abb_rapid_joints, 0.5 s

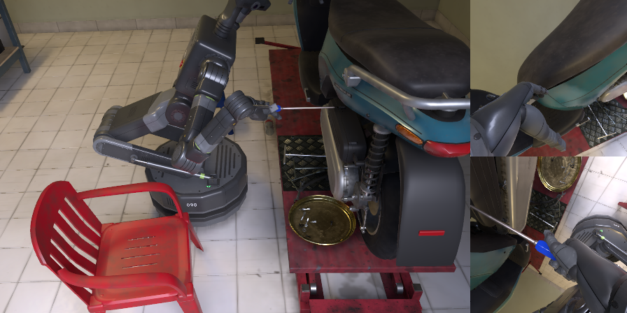R joints 1 54 79 122 134 -104 135, 348 -360 831, 35 93 8, 14 4 -99, 0, tips 63 97 77, 25 41 73, 6 38 72, -11 35 64, -24 37 53. L joints 162 7 -65 75 89 -116 69, 503 -18 1049, 0 0 -100, -100 0 0, 96, tips 15 12 123, 21 -106 124, 4 -106 125, -13 -107 122, -28 -104 102. Torso joints 16. Camera 291 -1604 1585, -4 77 -63, 100 2 -4
T_ROB_R: MoveAbsJ [0.6,53.7,79.0,122.0,134.3,-104.4,135.3], vmax, fine, tool0;
T_ROB_R: g_MoveTo 0.0;
T_ROB_R: Set_thumb [63.2,97.2,77.4];
T_ROB_R: Set_index [25.0,40.8,73.0];
T_ROB_R: Set_middle [5.8,37.8,71.9];
T_ROB_R: Set_ring [-10.9,34.7,64.2];
T_ROB_R: Set_little [-24.0,37.1,53.3];
T_ROB_L: MoveAbsJ [161.6,7.2,-65.4,74.7,88.8,-115.8,68.5], vmax, fine, tool0;
T_ROB_L: g_MoveTo 96.0;
T_ROB_L: Set_thumb [15.1,12.0,123.1];
T_ROB_L: Set_index [21.1,-105.7,124.2];
T_ROB_L: Set_middle [4.0,-106.2,125.3];
T_ROB_L: Set_ring [-12.5,-106.9,121.6];
T_ROB_L: Set_little [-28.1,-104.4,102.2];
Set_torso [16.1];

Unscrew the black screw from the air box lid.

T_ROB_R: MoveAbsJ [-31.2,68.9,107.9,141.1,107.1,-109.6,127.6], vmax, fine, tool0;
T_ROB_R: Set_thumb [64.0,96.0,79.4];
T_ROB_R: Set_index [24.8,42.1,68.7];
T_ROB_R: Set_middle [5.1,40.0,69.6];
T_ROB_R: Set_ring [-11.1,36.6,60.3];
T_ROB_R: Set_little [-23.9,37.4,53.3];
T_ROB_L: MoveAbsJ [161.5,7.1,-65.5,74.8,88.8,-115.8,68.5], vmax, fine, tool0;
